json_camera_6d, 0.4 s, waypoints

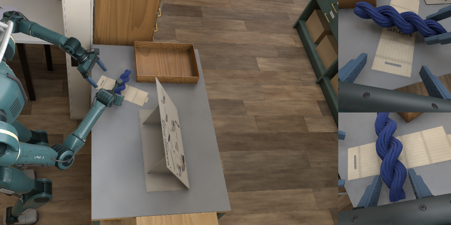R -261 -79 1697, 5 -9 99, 94 35 -1, 53. L -342 -175 1735, 48 63 61, -29 77 -57, 104. Base. Camera 1448, 19 -53 -83
{"right": {"position": [-0.261, -0.079, 1.697], "rotation": [0.347, -0.932, -0.099, 0.936, 0.350, -0.014], "gripper": 0.053}, "left": {"position": [-0.342, -0.175, 1.735], "rotation": [0.827, -0.104, -0.553, -0.285, 0.770, -0.571], "gripper": 0.104}, "base": [0.000, 0.000, 0.000]}

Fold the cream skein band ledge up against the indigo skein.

{"right": {"position": [-0.266, -0.073, 1.706], "rotation": [0.348, -0.933, -0.090, 0.937, 0.350, -0.013], "gripper": 0.043}, "left": {"position": [-0.344, -0.165, 1.750], "rotation": [0.823, -0.094, -0.560, -0.302, 0.763, -0.571], "gripper": 0.101}, "base": [0.000, 0.000, 0.000]}
